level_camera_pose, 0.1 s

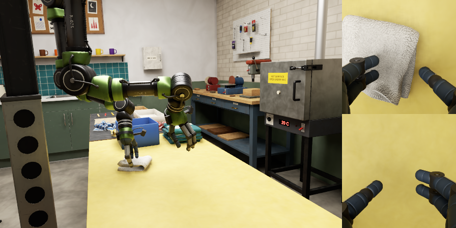R 37 282 932, 23 97 8, 66 -10 -74, 46, tips 0 -32 146, 12 31 147, -12 31 147. L -183 379 1066, 13 98 15, -4 16 -99, 56, tips 0 37 145, 12 -36 147, -12 -36 147. Base. Camera 1227, -1 17 99, 100 4 0
R509570483523597508566490426046t500500500i500500500m500500500 L454595517513598515496516401056t500500500i500500500m500500500 B500500500

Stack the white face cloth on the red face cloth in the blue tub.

R509570483523597508566490426047t500499500m500501500 L454596517513598515496516401057
